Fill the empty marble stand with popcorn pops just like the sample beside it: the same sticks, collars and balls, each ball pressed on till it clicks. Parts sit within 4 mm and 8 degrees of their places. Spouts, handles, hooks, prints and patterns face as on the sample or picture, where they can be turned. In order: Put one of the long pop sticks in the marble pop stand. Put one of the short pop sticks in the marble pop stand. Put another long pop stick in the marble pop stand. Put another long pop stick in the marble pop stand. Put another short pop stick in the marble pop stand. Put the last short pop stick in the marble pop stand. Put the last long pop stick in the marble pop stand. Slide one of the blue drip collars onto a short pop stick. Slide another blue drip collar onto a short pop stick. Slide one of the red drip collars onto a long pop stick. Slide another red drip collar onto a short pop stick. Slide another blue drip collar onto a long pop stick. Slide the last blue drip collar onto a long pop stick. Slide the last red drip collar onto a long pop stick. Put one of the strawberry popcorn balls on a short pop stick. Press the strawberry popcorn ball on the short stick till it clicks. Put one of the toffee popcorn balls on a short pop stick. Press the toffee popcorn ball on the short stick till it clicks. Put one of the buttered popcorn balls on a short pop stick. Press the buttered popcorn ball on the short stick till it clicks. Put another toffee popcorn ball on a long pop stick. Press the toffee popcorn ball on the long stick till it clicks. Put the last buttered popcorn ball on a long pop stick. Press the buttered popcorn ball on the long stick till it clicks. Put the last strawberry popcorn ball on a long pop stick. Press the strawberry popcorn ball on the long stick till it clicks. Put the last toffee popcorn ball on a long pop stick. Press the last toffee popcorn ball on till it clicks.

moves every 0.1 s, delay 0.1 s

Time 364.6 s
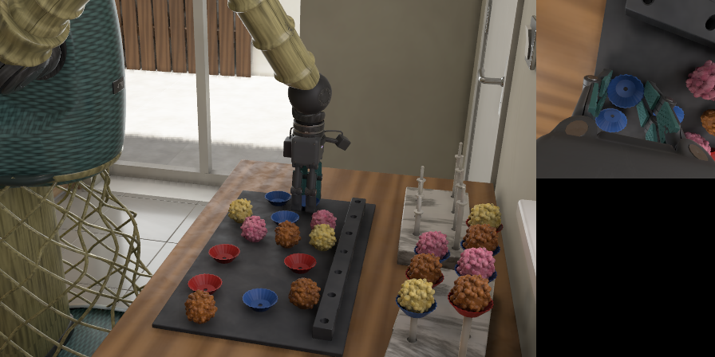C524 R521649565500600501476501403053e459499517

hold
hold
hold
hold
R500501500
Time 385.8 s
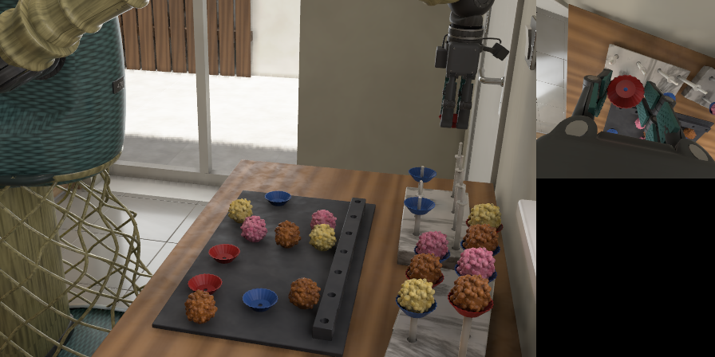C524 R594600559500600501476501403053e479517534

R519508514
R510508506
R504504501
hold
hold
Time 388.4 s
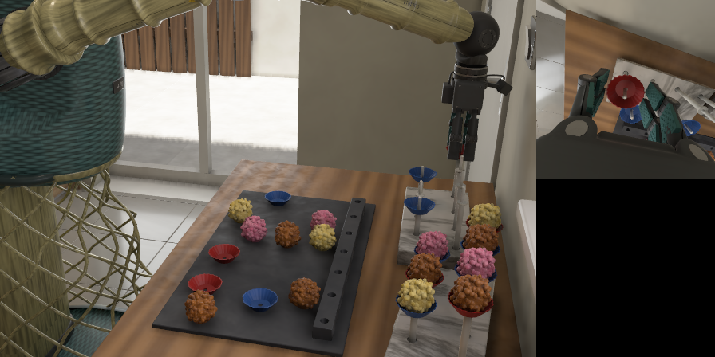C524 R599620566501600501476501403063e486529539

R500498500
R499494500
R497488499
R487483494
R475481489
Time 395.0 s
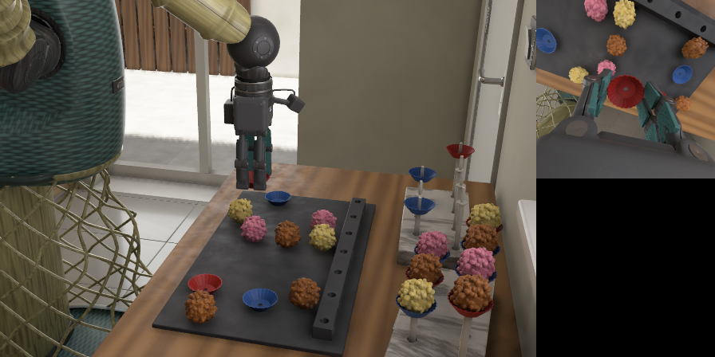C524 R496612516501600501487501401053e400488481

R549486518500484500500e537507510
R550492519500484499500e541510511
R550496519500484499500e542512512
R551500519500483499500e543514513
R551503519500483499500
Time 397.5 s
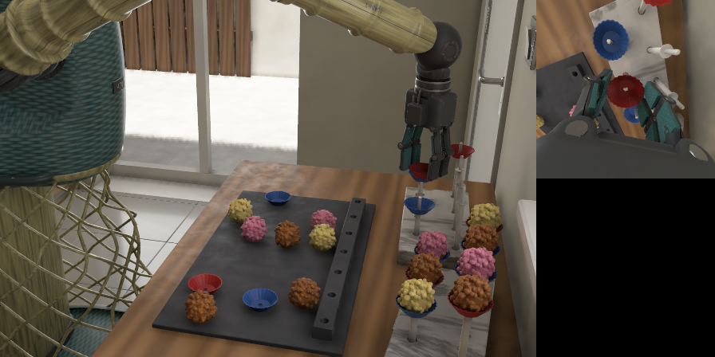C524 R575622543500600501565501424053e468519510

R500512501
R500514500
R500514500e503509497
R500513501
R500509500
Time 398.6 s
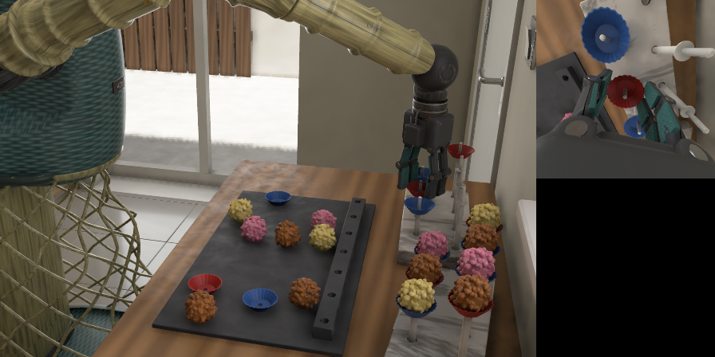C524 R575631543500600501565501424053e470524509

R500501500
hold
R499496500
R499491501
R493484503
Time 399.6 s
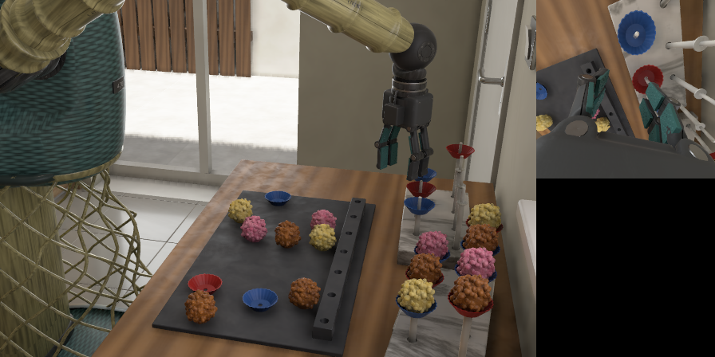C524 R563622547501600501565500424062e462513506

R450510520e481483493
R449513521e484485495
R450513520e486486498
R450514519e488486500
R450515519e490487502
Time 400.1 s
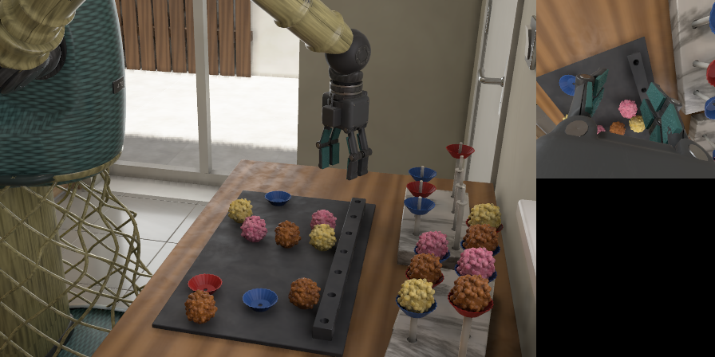C524 R535627558501600501565500424065e451503503

R450515519e492488504
R455515518e495490506
R461516516e499492508
R471516511e503496508
R483513506e504500505
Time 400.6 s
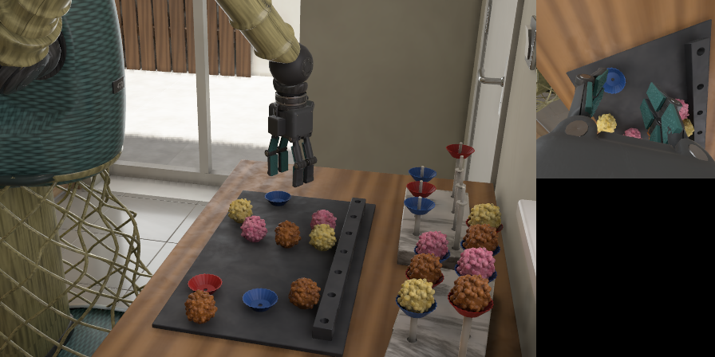C524 R510636568501600501565500424065e447496506

R493509503
hold
R500501500
hold
hold
R500504501
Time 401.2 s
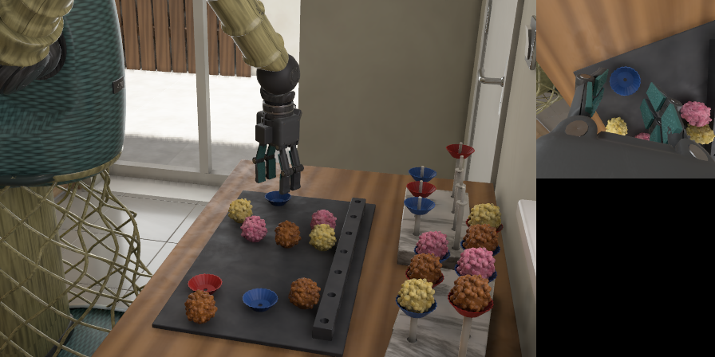C524 R505640570501600501565500424065e449496508

R501510503
R501515503
R501516502
R500514501
R499510500
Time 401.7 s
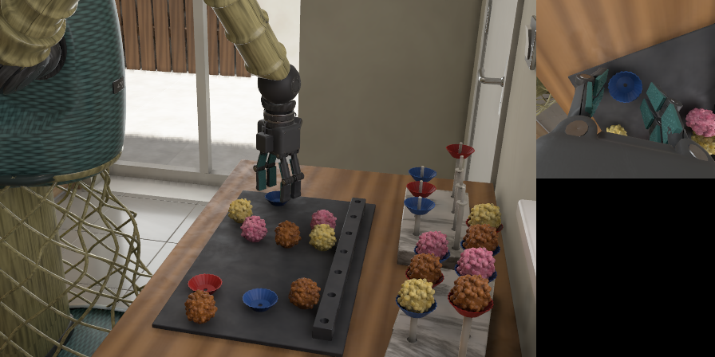C524 R506646570501600501565500424065e453498510

R499505500e503504499
R500502500
hold
R500500501
R500500501500500500485
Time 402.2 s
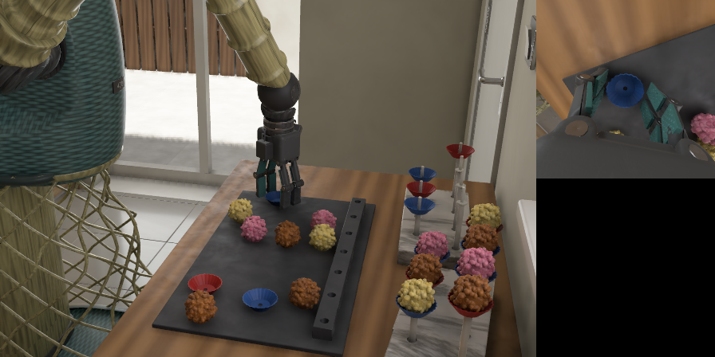C524 R506649570501600501565500424065e455500511

hold
hold
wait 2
R500499500500500500496
hold
hold
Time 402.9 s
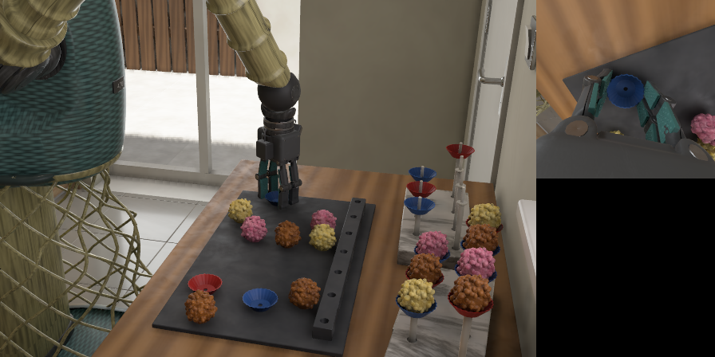C524 R506649570501600501565500424053e455500510

hold
R500495501
R503488500
R512480498
R524474495e491500490
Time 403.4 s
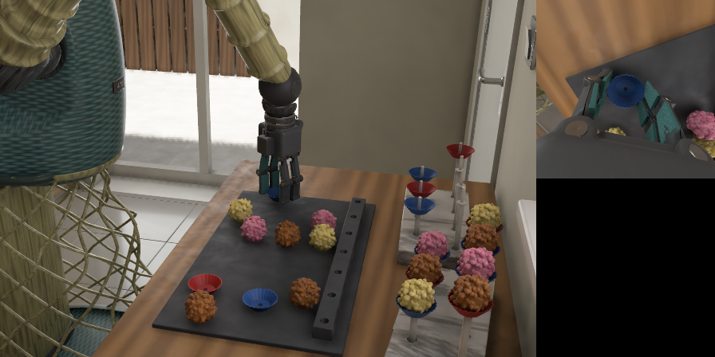C524 R507646570501600501565500424053e454499510

R536473492e495504490
R543475491e501507493
R548476490e505509496
R549477490e508510500
R548478490e510509503
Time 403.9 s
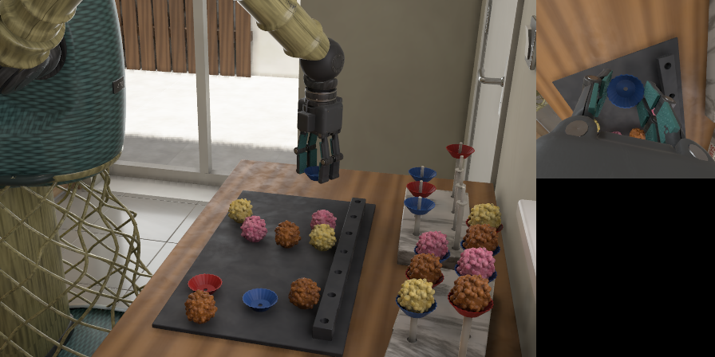C524 R529631565500600501565501424053e452501506

R548478490e512509505
R547478490e514510506
R548478490e515511509
R548478490e516511511
R548478491e518512513
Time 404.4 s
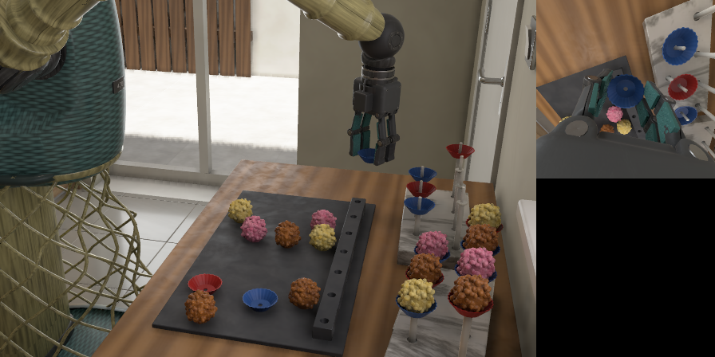C524 R555619559500600502565501424053e459507508

R548477490e519513515
R548478490e521515518
R548479490e522516520
R548479491e524518523
R544484491e524520523
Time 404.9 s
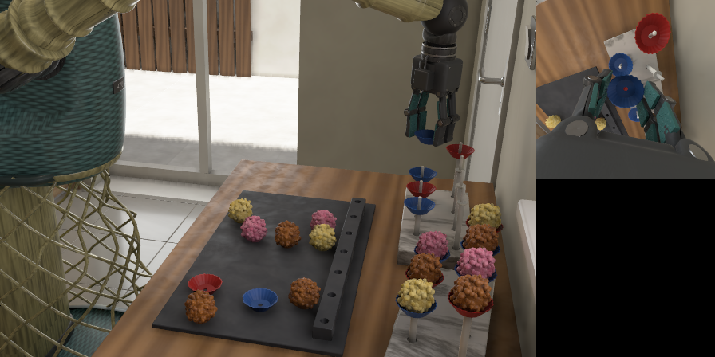C524 R582606554500600502565501424053e470515517

R537489493e521519522
R525497495499500499500e516516516
R514503497
R506504499
hold
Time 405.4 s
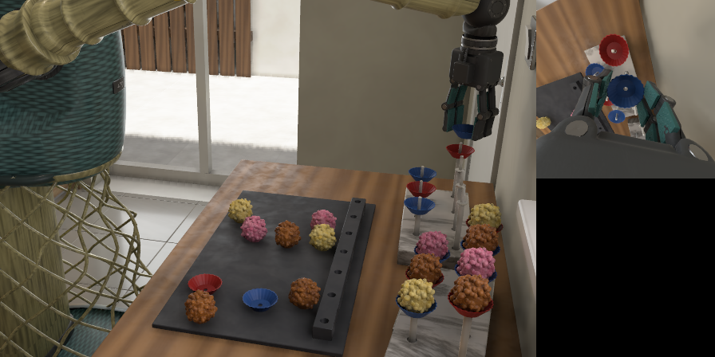C524 R597603551500600501565501424053e480525527

hold
hold
R497505497
R495510493
R494513492
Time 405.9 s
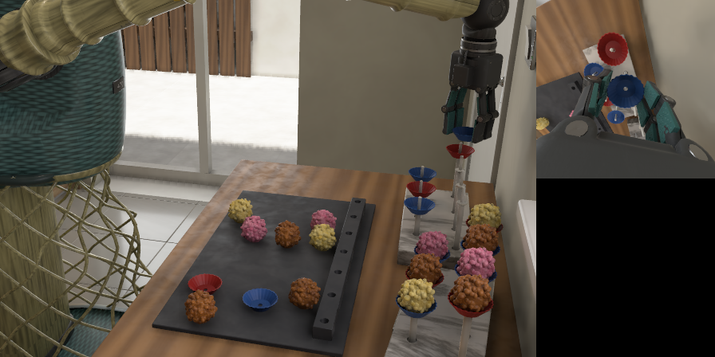C524 R596605550501600501565500424053e480525526

R495515494
R497514498
R499513500
R500513501
R500514501
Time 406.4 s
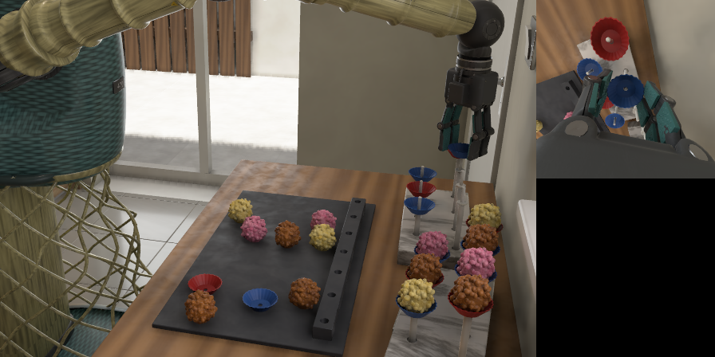C524 R595613547501600501565500424053e480527523

R500514500
R500512500
R500509500
R500505500e501505497
R500502501
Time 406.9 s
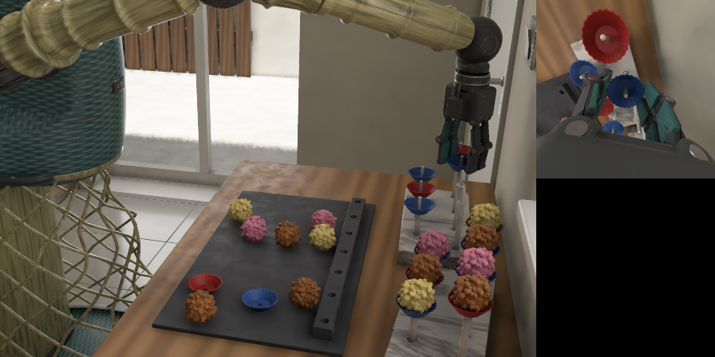C524 R595619547501600501565500424053e481530523

hold
hold
R500501500500500500510
R500501500500500500509
hold
hold
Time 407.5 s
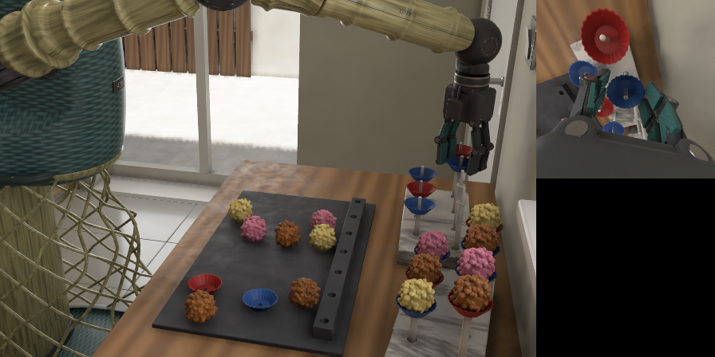C524 R595620547501600501565500424062e481531523

R499496500
R499491500
R495485497
R489478492
R479478484
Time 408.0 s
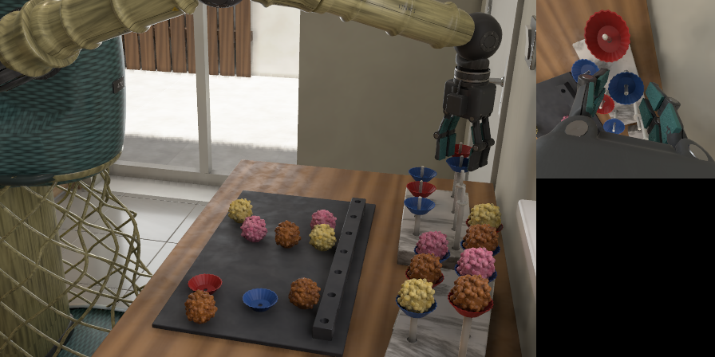C524 R594617547501600501565500424062e480528522

R468484476500501500500
R461494471e468481464
R459500469500501501500e467486462
R459506469500501501503
R459509470500502501500
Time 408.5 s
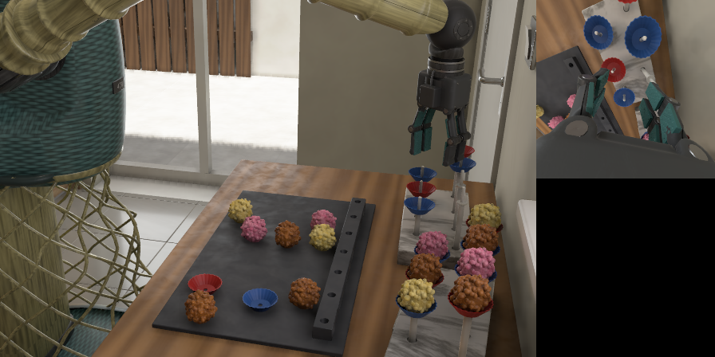C524 R577610534501600501564500423062e465517506

R460510471
R460510470500501500500e467496468
R460512470500502501500e466499468
R460512470
R461511470500501501500
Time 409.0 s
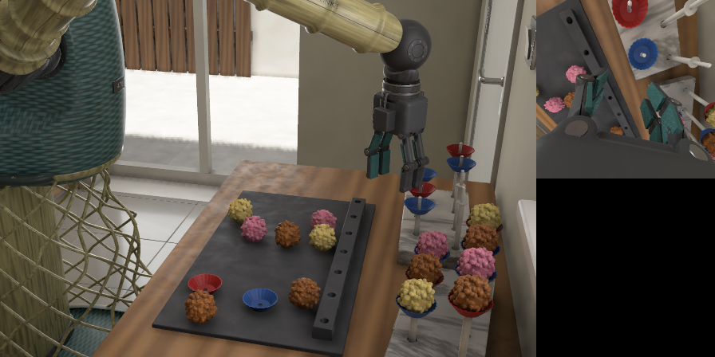C524 R554616517501600501561500421065e446513488

R460511471500502500500
R460510471e464503474
R460511470500501501500e463506474
R460512470500501501500e463506476
R461511471500502501500e463506477
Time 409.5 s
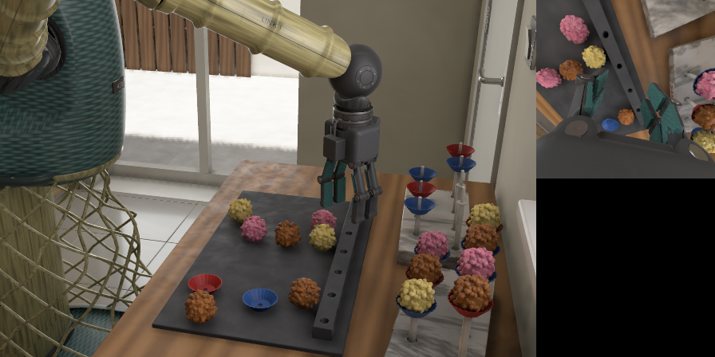C524 R532623500501600501559500419065e426514473

R460510471e462508478
R460511470500501501500e460510479
R461513470500501500500e460512480
R462515471499502500500e461515481
R465517475499501501500
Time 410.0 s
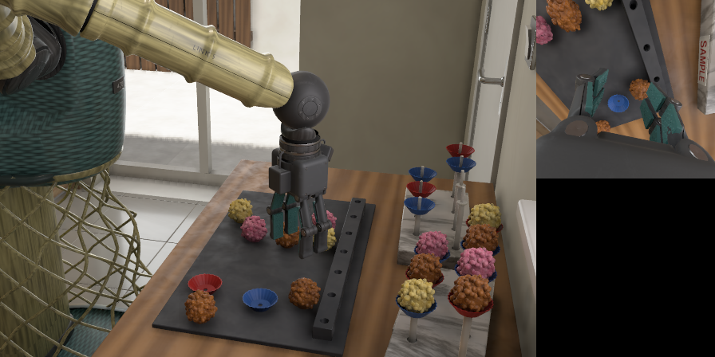C524 R510630483501600501557501418065e403519461

R472519480
R482518486
R491514493
R496509498
hold
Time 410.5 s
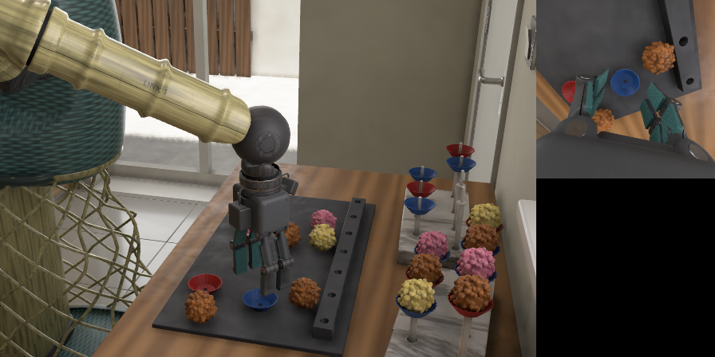C524 R497639473501600501557500417065e391526455

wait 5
R500499501
hold
hold
R500504501
R501510501
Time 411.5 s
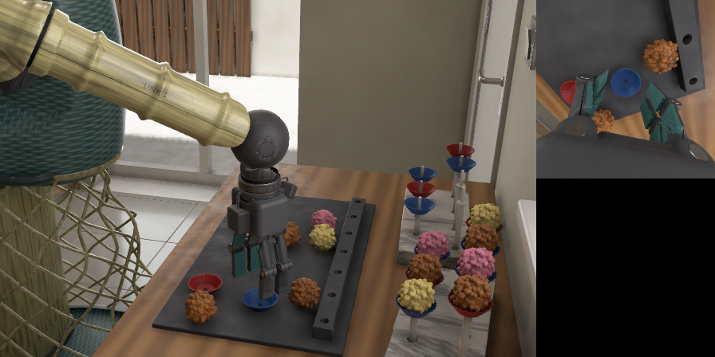C524 R496640473500600501556500417065e392526455

R501514501
R501515500e504508498
R500513500e502508497
R499510500e504505499
R500505501
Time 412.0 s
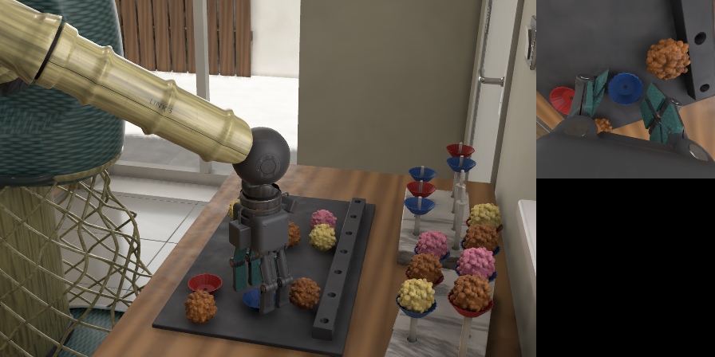C524 R497647473500600501556500417065e395529454

R500502501
hold
R500500501500500500485
hold
R500499501
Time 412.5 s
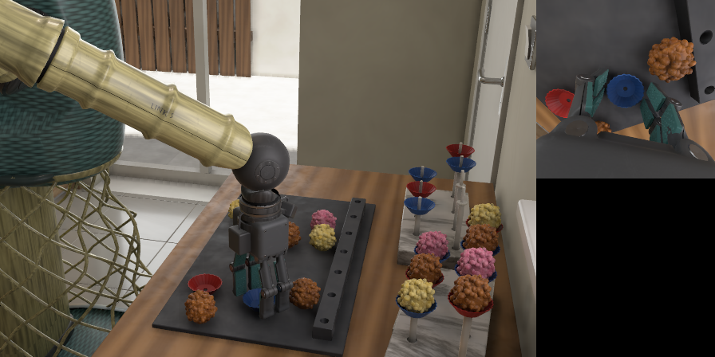C524 R497649473500600501556500417065e395529455

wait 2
R500500500500500500496
hold
R500499501
hold
R500498501
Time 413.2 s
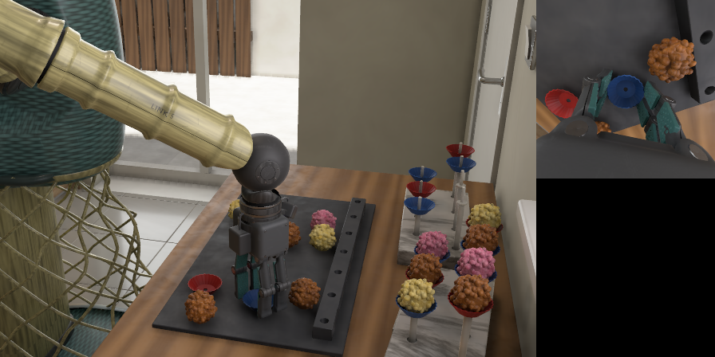C524 R497649473500600501556501417053e395529455

R500494501
R500487501
R501476501
R503464503e489490502
R507455506e492487504
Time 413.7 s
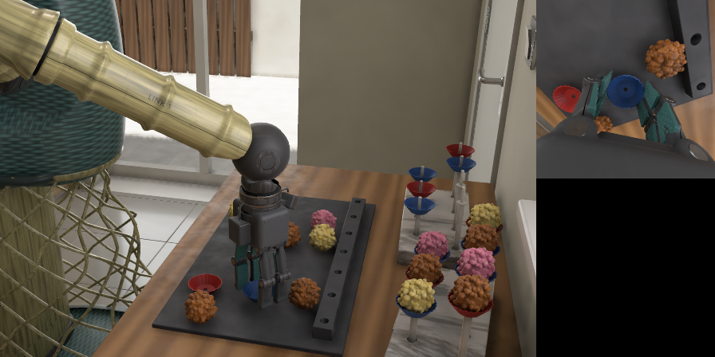C524 R497643473500600501556500417053e393527455

R512451508e498482507
R519452511e507478511
R525455516e516477514
R530461520
R534467522500499500500
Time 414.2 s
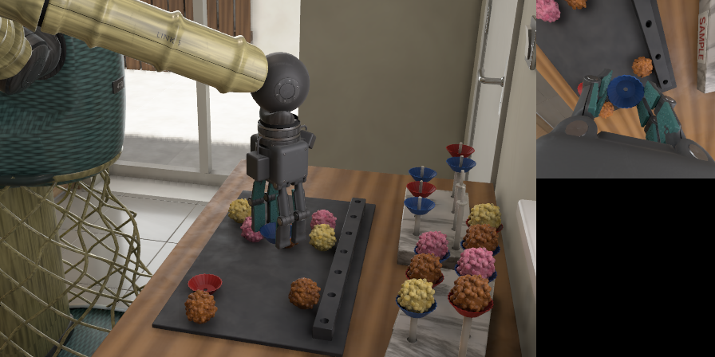C524 R505618478500600501556500417053e394517460

R538473524
R541478526500498499500e537487520
R543483527500498499500e539492521
R544488527e541494523
R545491528500498499500
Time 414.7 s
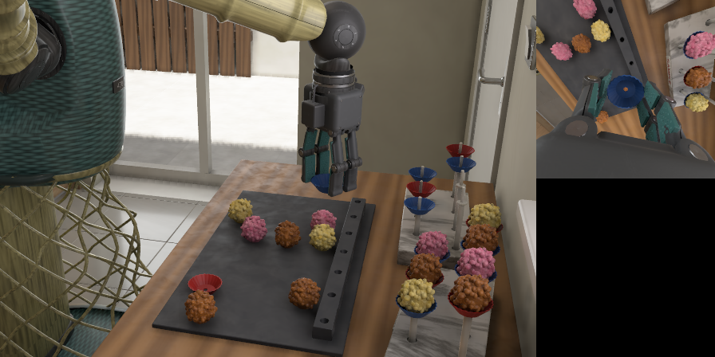C524 R526604492500600501559501419053e414508471

R545494529
R544496529500498499500
R545498528e542506525
R545499527500499500500
R545499527500498500500
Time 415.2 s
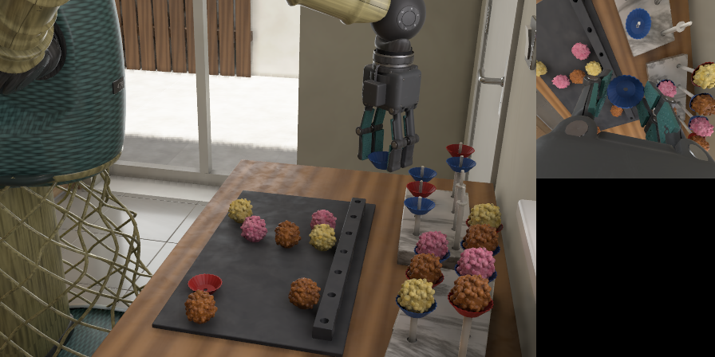C524 R552600507500600501561501421053e438507486

R545498528500498499500
R545498529
R545499528500499499500e538517532
R544501527499498499500e537520532
R540504524
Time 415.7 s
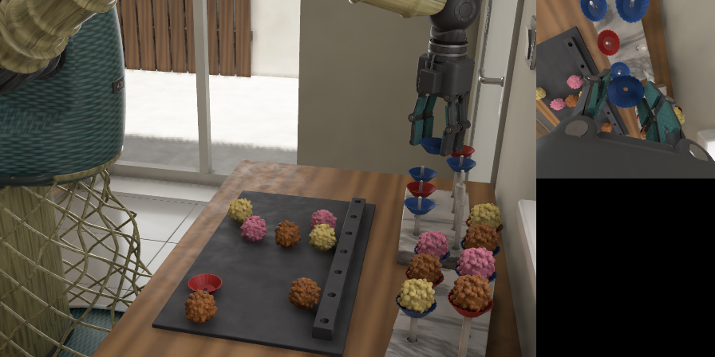C524 R577599523500600501563501423053e461514504

R533505520
R521507513500500499500
R510507505
R503504500
R501501500
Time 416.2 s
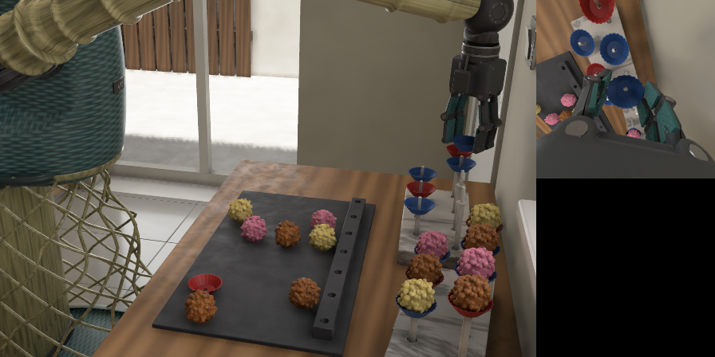C524 R592603532500600501564501423053e474523517

hold
hold
R497505497
R495510493
R495514492
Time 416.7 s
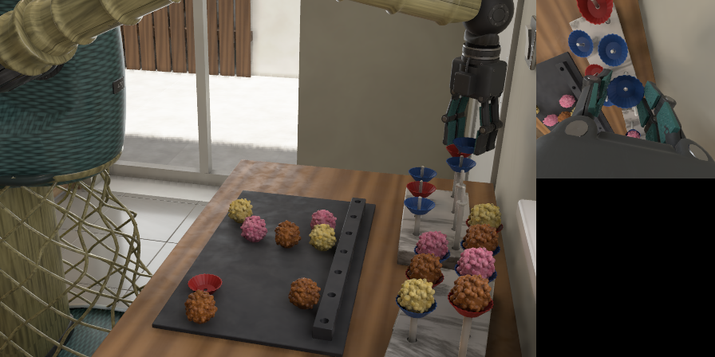C524 R592604532500600501564500423053e474523517

R496516494
R497515497
R499513499
R500512500
R500513501
